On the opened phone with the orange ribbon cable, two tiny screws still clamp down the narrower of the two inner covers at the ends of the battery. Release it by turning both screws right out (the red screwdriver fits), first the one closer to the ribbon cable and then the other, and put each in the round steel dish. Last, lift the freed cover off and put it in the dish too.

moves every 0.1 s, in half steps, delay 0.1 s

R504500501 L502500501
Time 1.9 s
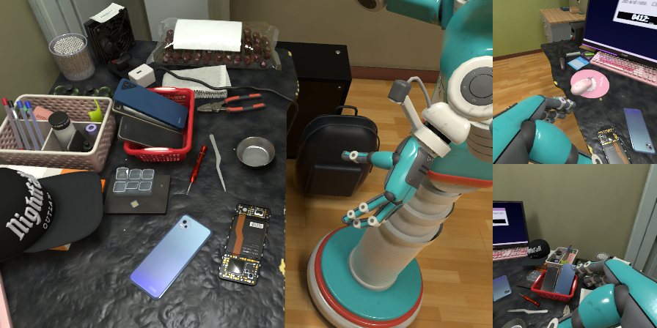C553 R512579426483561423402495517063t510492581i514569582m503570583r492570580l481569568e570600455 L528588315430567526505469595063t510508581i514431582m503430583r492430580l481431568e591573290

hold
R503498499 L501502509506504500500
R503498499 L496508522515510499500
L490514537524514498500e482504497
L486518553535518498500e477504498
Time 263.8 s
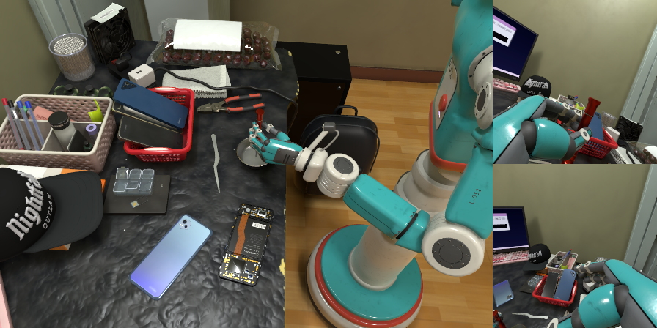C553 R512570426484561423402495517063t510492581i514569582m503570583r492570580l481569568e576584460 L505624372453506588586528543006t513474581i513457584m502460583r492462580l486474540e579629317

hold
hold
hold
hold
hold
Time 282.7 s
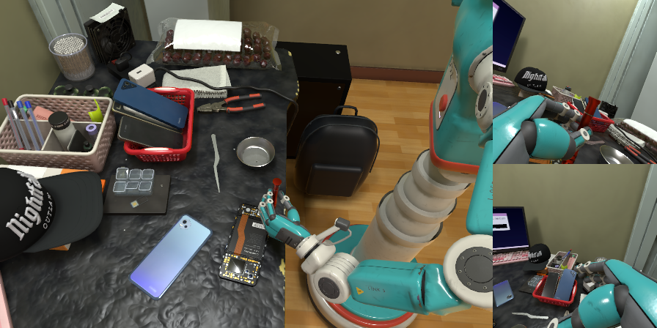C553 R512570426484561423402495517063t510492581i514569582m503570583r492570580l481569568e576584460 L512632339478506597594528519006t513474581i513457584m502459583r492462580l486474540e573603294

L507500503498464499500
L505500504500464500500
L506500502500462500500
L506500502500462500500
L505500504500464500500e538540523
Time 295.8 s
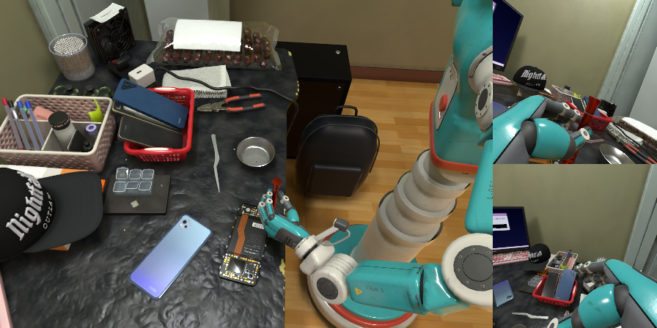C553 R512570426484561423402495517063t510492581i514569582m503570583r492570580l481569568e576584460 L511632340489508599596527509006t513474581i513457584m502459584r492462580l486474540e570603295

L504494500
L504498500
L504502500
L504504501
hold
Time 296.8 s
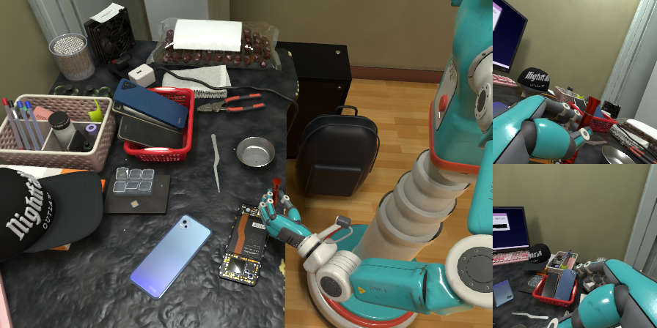C553 R512570426484561423402495517063t510492581i514569582m503570583r492570580l481569568e576584460 L512632340479508597594527518006t513474581i513457584m502459584r492462580l486474540e572602294

L507502503500464500500
L507500503500464500500
L506500502500462500500
L506500502499462497500
L505500504499464497500e533536519
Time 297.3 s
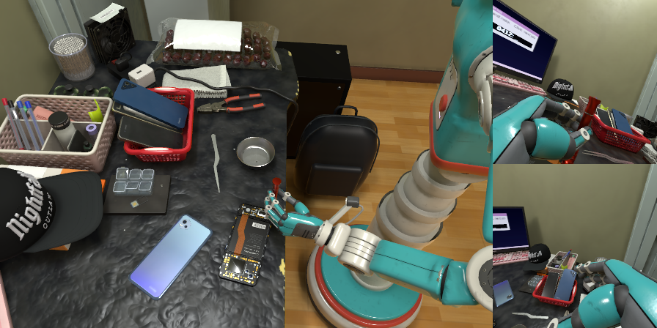C553 R512570426484561423402495517063t510492581i514569582m503570583r492570580l481569568e576584460 L512633340445508583582527551006t513474581i513457584m502459584r492462580l486474540e581608295

L505500504500464500500
L505500504500462500500
L505502504500462500500
L503500503500464500500
L503500503500464500500
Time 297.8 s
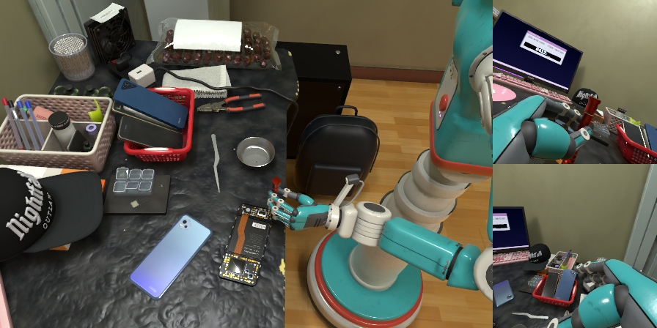C553 R512570426484561423402495517063t510492581i514569582m503570583r492570580l481569568e576584460 L512633341423508563563527573006t513474581i513457584m502459584r492462580l486474540e589619303

L503500503500464500500
L502500505500462500500
L502500505501462498500
L502500505501464498500
L503500503500464500500
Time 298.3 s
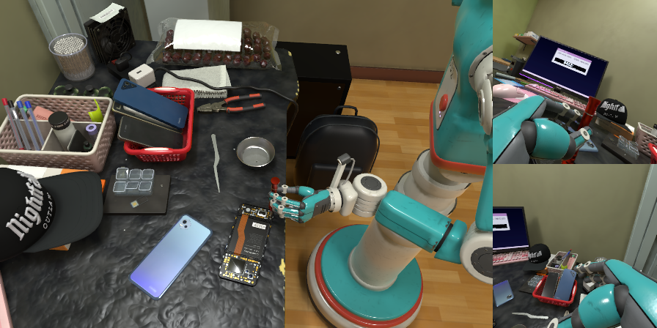C553 R512570426484561423402495517063t510492581i514569582m503570583r492570580l481569568e576584460 L512632341406508534535527590006t513474581i513457584m502459584r492462580l486474540e592628316

L503500503500464500500
L501500503500462500500
L501500503500462500500
L500502504500464500500e478516552
L500502504500464500500e469510542
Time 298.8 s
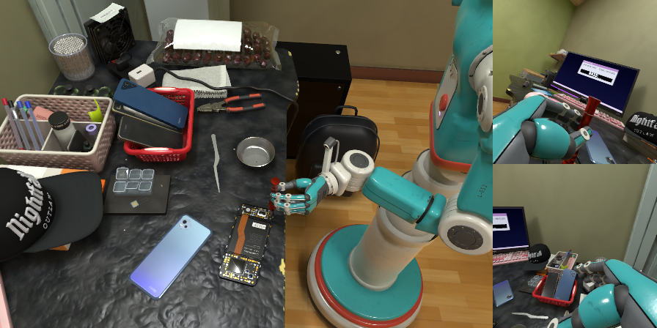C553 R512570426484561423402495517063t510492581i514569582m503570583r492570580l481569568e576584460 L511633341400508501504527596006t513474581i513457584m502459584r492462580l486474540e590634330

L499500502500464500500e462506537
L499502502500462500500e460504536
L500502500500466500500e460502532
L500502500501478498500
hold
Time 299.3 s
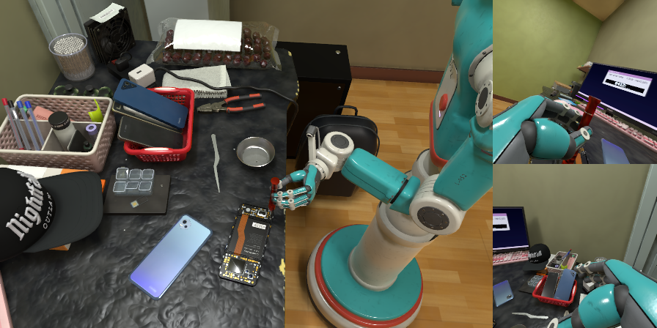C553 R512570427484561422402495517063t510492581i514569582m503570583r492570580l481569568e576584460 L511633342404508472475527593006t513474581i513457584m503459584r492462580l486474540e582635338

hold
L501494496e491500495
L501486496500502500500e492498488
L501484496499514502500e501498475
L504488495500528500500
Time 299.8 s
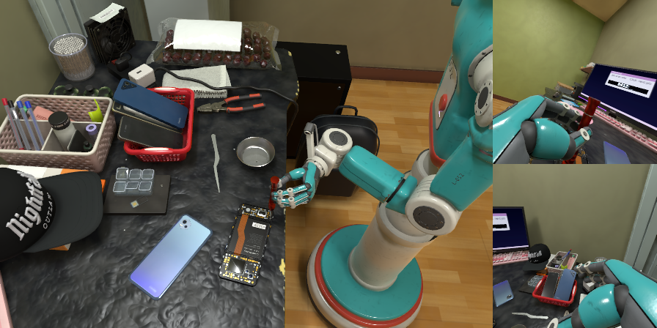C553 R512570426484561423402495517063t510492581i514569582m503570583r492570580l481569568e576584460 L511631342403508476479527594006t513474581i513457584m502459584r492462580l486474540e581634335

L507492492500546500500
L505496491500564500500
L504498491500576500500
L502498490502582501500
L500498489502584501500e487414384
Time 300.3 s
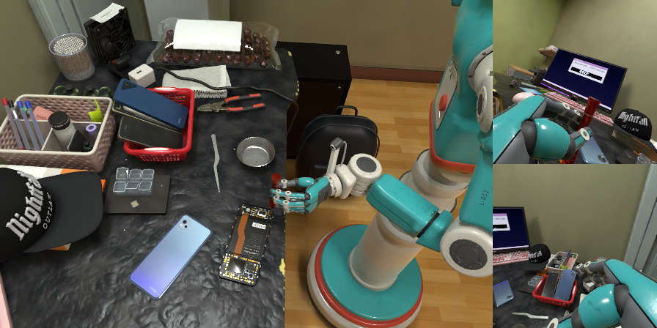C553 R512570426484561423402495517063t510492581i514569582m503570583r492570580l481569568e576584460 L512630341406508534535527590006t513474581i513457584m502459584r492462580l486474540e588625311

L500498489499584502500
L497500490499584502500
L497502492500584500500
L497502492501582498500
L496502494501574498500
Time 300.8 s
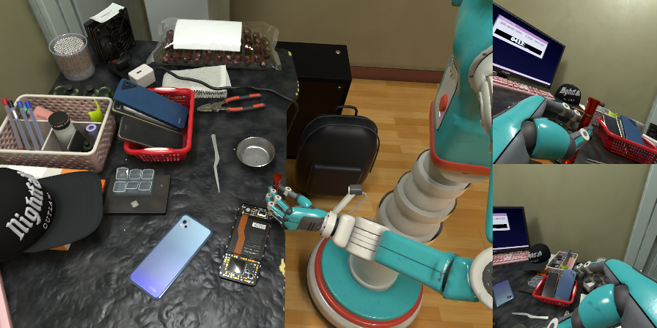C553 R512570426484561423402495517063t510492581i514569582m503570583r492570580l481569568e576584460 L512630340457508590587528540006t513474581i513457584m502459584r492462580l486474540e577603293

L498502495500560500500
L499504497500544500500
L502506501501524498500
L504504501501510498500
L504504501500502500500
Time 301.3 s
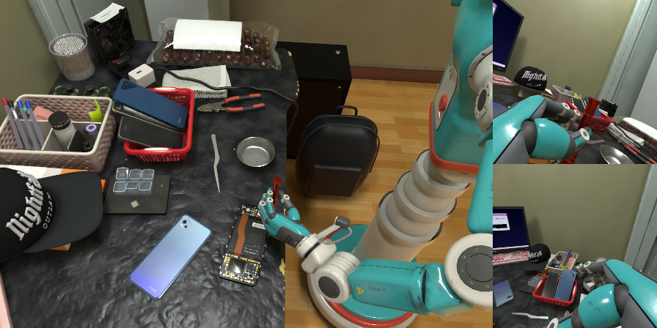C553 R512570426484561423402495517063t510492581i514569582m503570583r492570580l481569568e576584460 L512632339489508599596527508006t513474581i513457584m502459584r492462580l486474540e570602294

L504504501
L503502503
L504502501
hold
hold
L504500501500484500500
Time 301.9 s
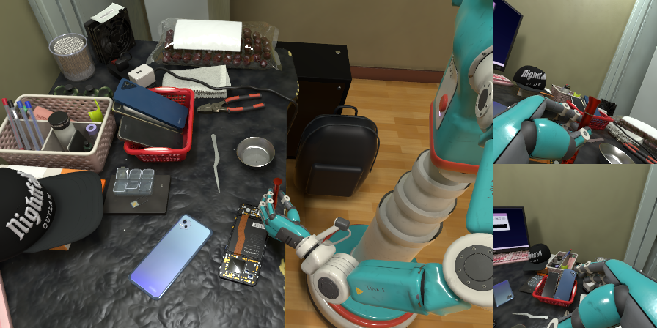C553 R512570426484561423402495517063t510492581i514569582m503570583r492570580l481569568e576584460 L512633340489508599596527508006t513474581i513457584m502459584r492462580l486474540e570602294

L506500502500470500500
L506500500500464500500
L506500502500464500500
L507500503500462500500
L507500503500462500500
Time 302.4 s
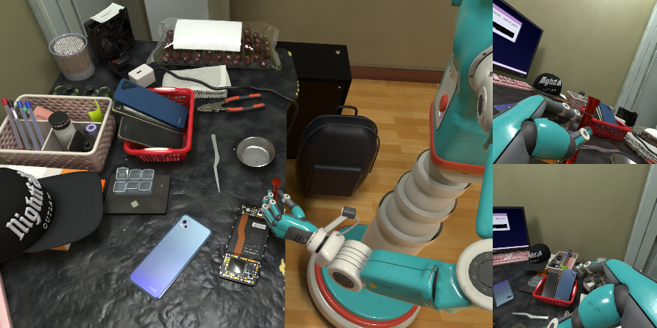C553 R512570426484561423402495517063t510492581i514569582m503570583r492570580l481569568e576584460 L512632340460508591589528537006t513474581i513457584m502459584r492462580l486474540e577605294

L506500502500462500500e532532512
L505500504500464500500
L505500504501464498500
L505500504501462498500
L505500504500462500500
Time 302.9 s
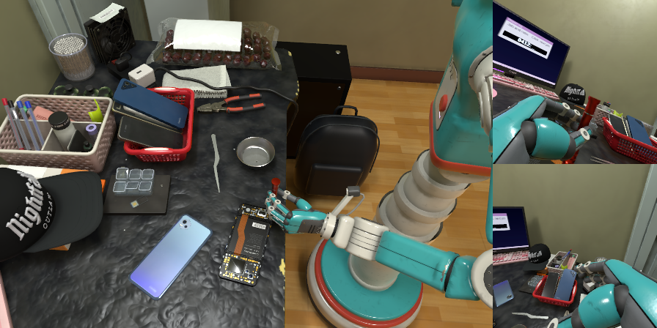C553 R512570426484561423402495517063t510492581i514569582m503570583r492570580l481569568e576584460 L512632340435508575574527562006t513474581i513457584m502459584r492462580l486474540e586614299

L505500504498464499500
L503500503498464499500
L503500503500462500500
L503500503501462498500
L502500505501464498500
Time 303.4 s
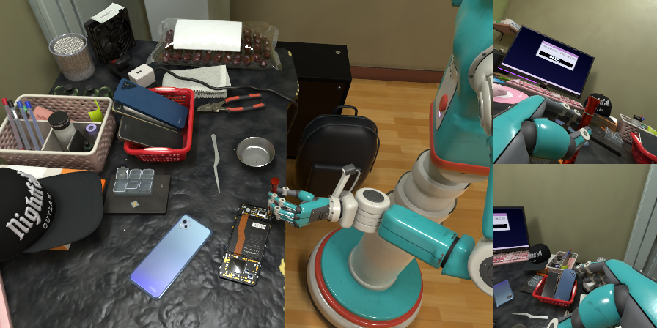C553 R512570426484561423402495517063t510492581i514569582m503570583r492570580l481569568e576584460 L512632341412508546547527584006t513474581i513457584m502459584r492462580l486474540e591624309

L502500505500464500500
L503500503500462500500
L503500503500462500500
L501500503500464500500
L501500503500464500500
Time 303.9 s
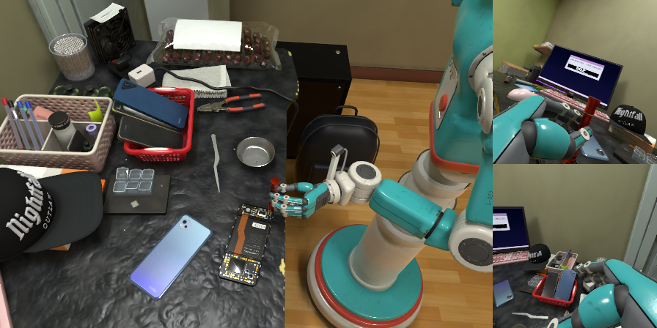C553 R512570426484561423402495517063t510492581i514569582m503570583r492570580l481569568e576584460 L511632341402508518519528594006t513474581i513457584m502459584r492462580l486474540e591632324

L501500503500464500500
L501500503500464500500e472510545
L501500503502464501500e462506537
L499500502502464501500e459504534
L500500500500466500500e460502532
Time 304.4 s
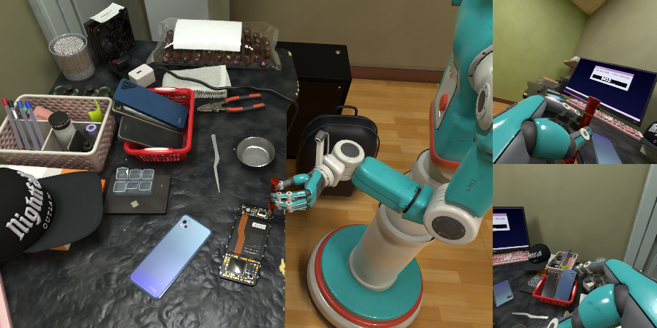C553 R512570426484561423402495517063t510492581i514569582m503570583r492570580l481569568e576584460 L511632341402508485487527595006t513474581i513457584m502459584r492462580l486474540e584635335

L500500500500478500500
hold
hold
hold
L501494496e493498495
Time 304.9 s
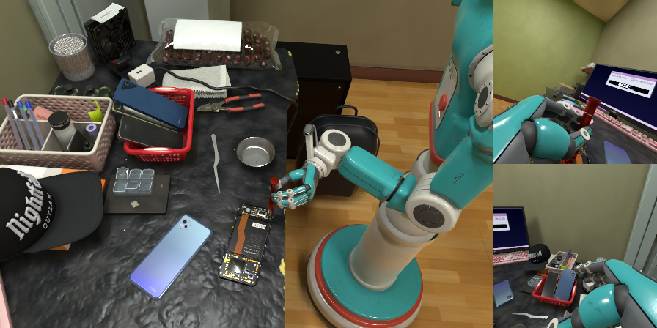C553 R512570426483561423402495517063t510492581i514569582m503570583r492570580l481569568e576584460 L511632342404508472475527593006t513474581i513457584m502459584r492462580l486474540e581635338

L503488497500502500500e492498488
L503486497500514500500e501498475
L503488497500528500500
L505492493500548500500
L506496489500564500500
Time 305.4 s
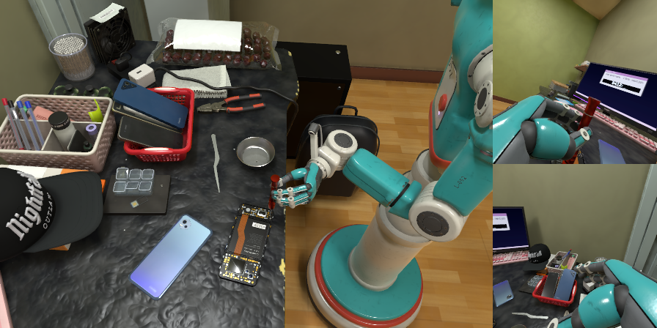C553 R512570426484561422402495517063t510492581i514569582m503570583r492570580l481569568e576584460 L511630341401508492494527596006t513474581i513457584m502459584r492462580l486474540e584633328

L504498489500576500500
L502498490500582500500
L502498490500584500500e487414388
L500498489500584500500e471404403
L497500490499584502500e457408428
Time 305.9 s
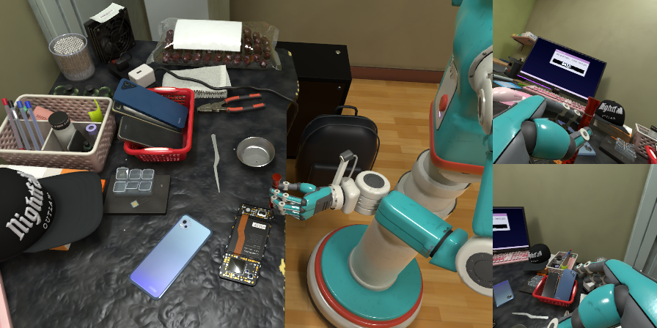C553 R512570426484561423402495517063t510492581i514569582m503570583r492570580l481569568e576584460 L512630341421508561561528574006t513474581i513457584m502459584r492462580l486474540e585614299

L497500492502584501500e445418453
L496500494501580498500
L496502494501574498500
L498504495500560500500
L499504497500544500500
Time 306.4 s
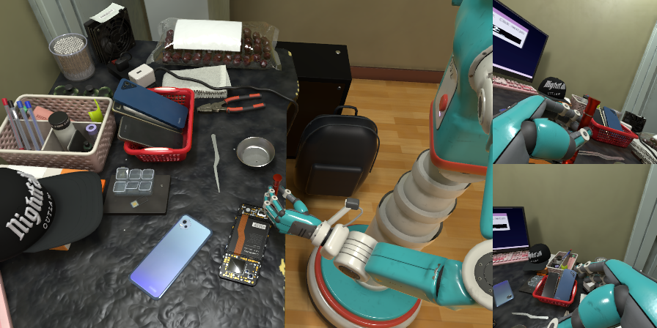C553 R512570426484561423402495517063t510492581i514569582m503570583r492570580l481569568e576584460 L512630340474508596593528523006t513474581i513457584m502459584r492462580l486474540e572600293

L502506501501526498500
L504506501
L504504501
L504504501
hold
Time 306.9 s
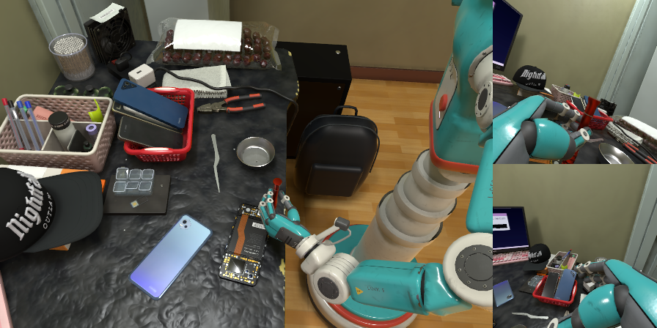C553 R512570426484561423402495517063t510492581i514569582m503570583r492570580l481569568e576584460 L512632339489508599596527508006t513474581i513457584m502459584r492462580l486474540e570602294

hold
hold
L502500501500484500500
L504500501499470502500
L507500503498464499500
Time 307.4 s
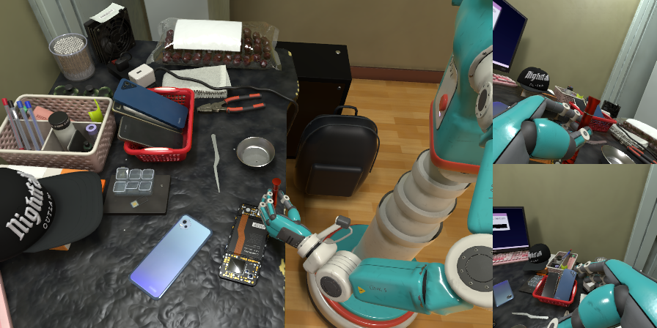C553 R512570426484561423402495517063t510492581i514569582m503570583r492570580l481569568e576584460 L512632340479508597594528518006t513474581i513457584m502459584r492462580l486474540e572602294

L507500503498462499500
L506500502500462500500
L505500504500462500500
L505500504500464500500
L506500502500464500500
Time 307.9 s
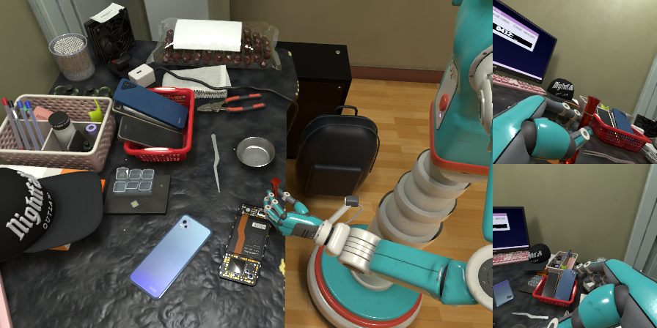C553 R512570426484561423402495517063t510492581i514569582m503570583r492570580l481569568e576584460 L512632340445508583582528551006t513474581i513457584m502459584r492462580l486474540e580608295

L506500502500462500500e532540523
L505500504501462498500
L505500504501464498500
L505500504500464500500
L505500504498462499500
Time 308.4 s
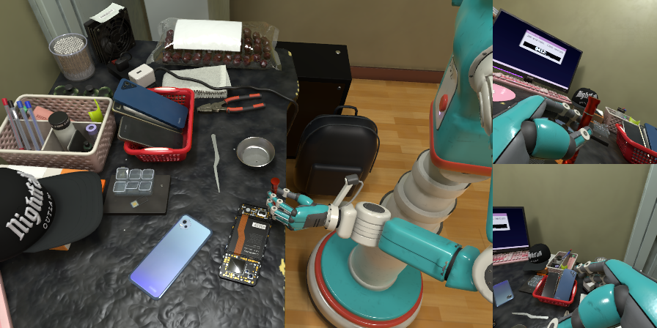C553 R512570426484561423402495517063t510492581i514569582m503570583r492570580l481569568e576584460 L512632341421508561560527575006t513474581i513457584m502459584r492462580l486474540e588618302

L502500505498462499500
L503500503500464500500
L503500503501464498500
L502500505501462498500
L502500505500462500500
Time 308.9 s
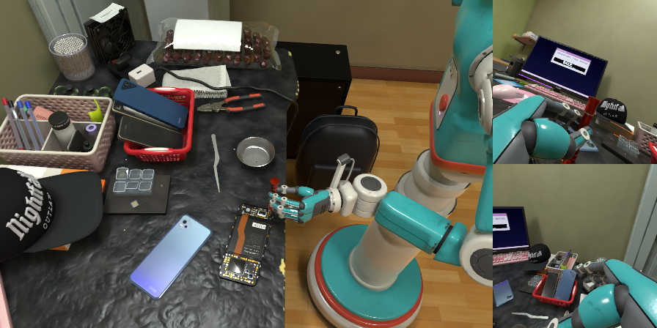C553 R512570426484561423402495517063t510492581i514569582m503570583r492570580l481569568e576584460 L511632341405509531532527591006t513474581i513457584m502459584r492462580l486474540e591628315

L503500503500464500500
L501500503500464500500
L501500503500464500500
L501500503500462500500
L501500503500462500500e472512545
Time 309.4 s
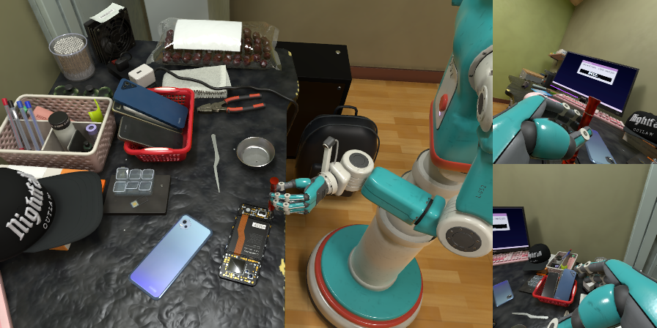C553 R512570426484561423402495517063t510492581i514569582m503570583r492570580l481569568e576584460 L511632341400509497500528596006t513474581i513457584m502459584r492462580l486474540e589634330

L501500503500464500500e463506535
L499500502500464500500e460504532
L500502500502466501500e460502532
L500500500502480501500
L501500498
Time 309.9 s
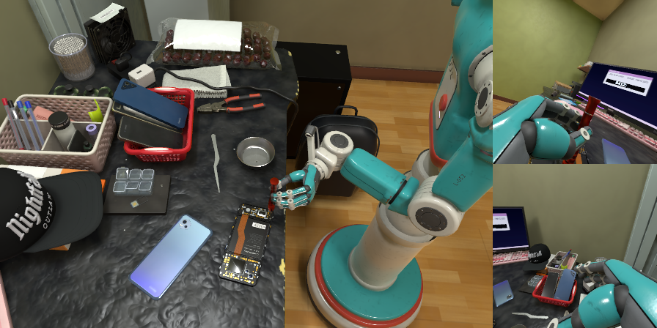C553 R512570427484561423402495517063t510492581i514569582m503570583r492570580l481569568e576584460 L511632342404509473476527593006t513474581i513457584m502459584r492462580l486474540e581635337

L501500496500498500500
hold
hold
L501494496
L503486497500504500500e494498487
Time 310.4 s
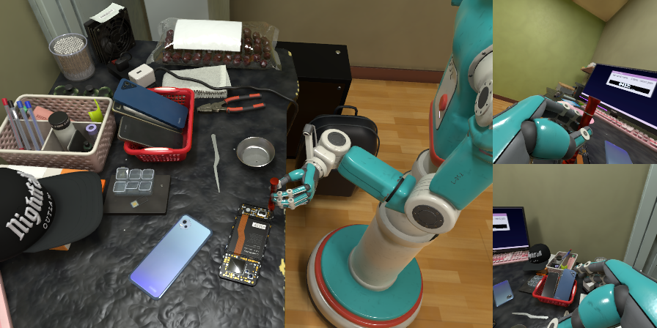C553 R512570426484561423402495517063t510492581i514569582m503570583r492570580l481569568e576584460 L511632341405509471475527593006t513474581i513457584m502459584r492462580l486474540e581635338

L503484497500514500500e500496472
L504488495500528500500
L505492491500548500500
L506494489500564500500
L506496489502576501500
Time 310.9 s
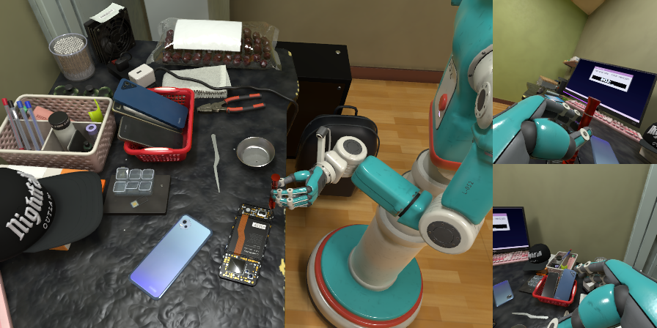C553 R512570426484561423402495517063t510492581i514569582m503570583r492570580l481569568e576584460 L512629341400509504507528596006t513474581i513457584m502459584r492462580l486474540e586631322

L505500491502582501500
L504500491500584500500e488414386
L502498490499584502500e471402401
L501498492499584502500e457404428
L500500494500584500500e448414452
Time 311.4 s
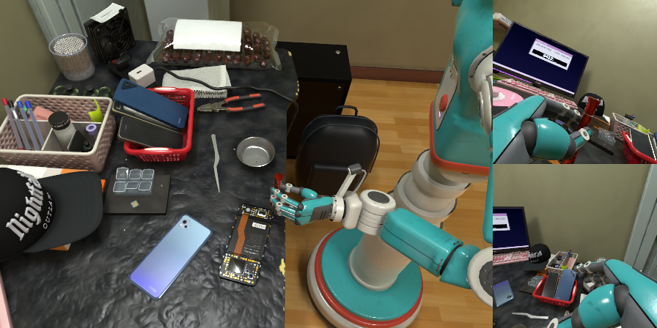C553 R512570426484561423402495517063t510492581i514569582m503570583r492570580l481569568e576584460 L513629341432508573571528564006t513474581i513457584m502459584r492462580l486474540e582609295

L498502493500582500500
L498502495501576498500
L500502496501560498500
L501502498501544498500
L502502501500524500500
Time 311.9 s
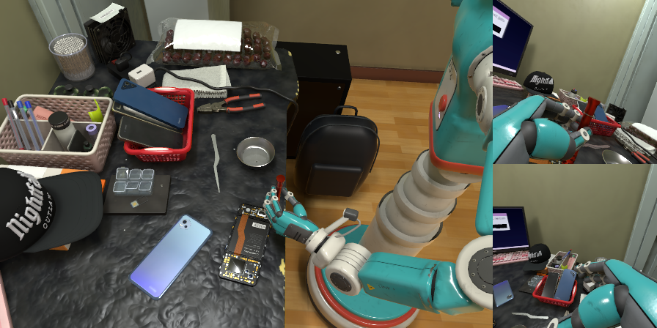C553 R512570426484561423402495517063t510492581i514569582m503570583r492570580l481569568e576584460 L513631340488509599596527510006t513474581i513457584m502459584r492462580l486474540e571600293

L504500501500508500500
L504498501
hold
hold
L498500499
L494502498
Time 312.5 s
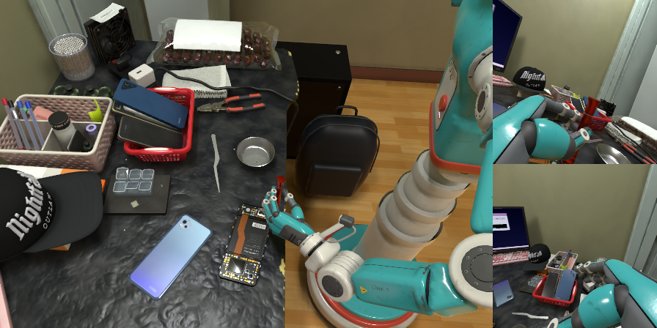C553 R512570426484561423402495517063t510492581i514569582m503570583r492570580l481569568e576584460 L513631340489509599596527508006t513474581i513457584m502459584r492462580l486474540e570600293

L496504500
L499504502
L502504501
L503504499
L502502501
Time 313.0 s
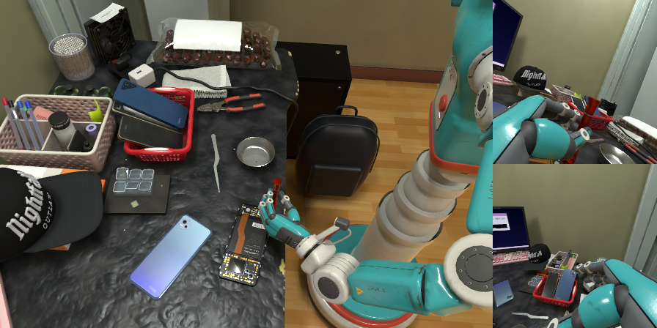C553 R512570426484561423402495517063t510492581i514569582m503570583r492570580l481569568e576584460 L512632339489509599596527509006t513474581i513457584m502459584r492462580l486474540e570602294

hold
hold
hold
L506500502500486500500
L507500503498470499500
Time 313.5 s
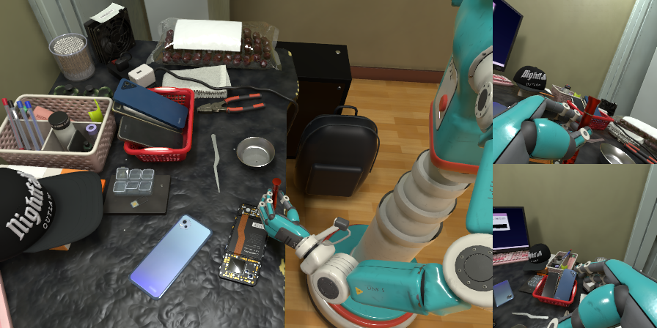C553 R512570426484561423402495517063t510492581i514569582m503570583r492570580l481569568e576584460 L512632340482508598595528515006t513474581i513457584m502459584r492462580l486474540e571602294

L507500503498464499500
L507500503498464499500
L507500503500462500500
L506500502500462500500
L506500502500464500500
